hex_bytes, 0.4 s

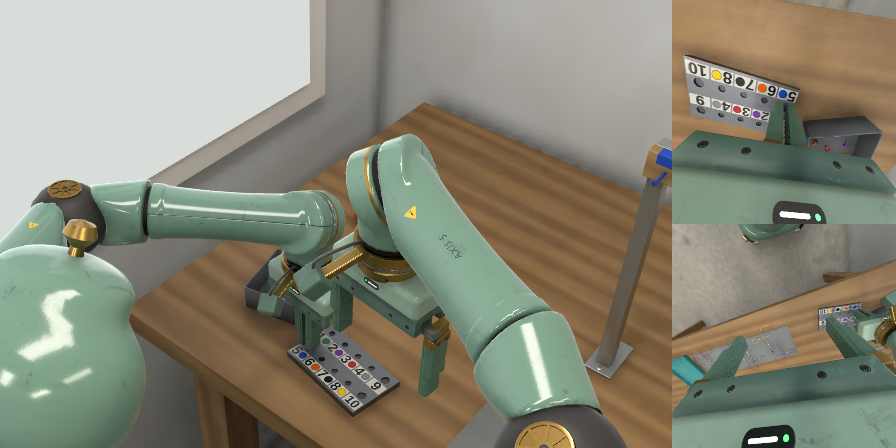R 56 684 635, 0 100 0, -69 0 72, 110. L -27 921 876, 0 100 1, -69 -1 72, 4. Camera 950, 1 63 77, 100 -1 0

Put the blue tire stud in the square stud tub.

80080080080080080000074A9545A1800800800FFF
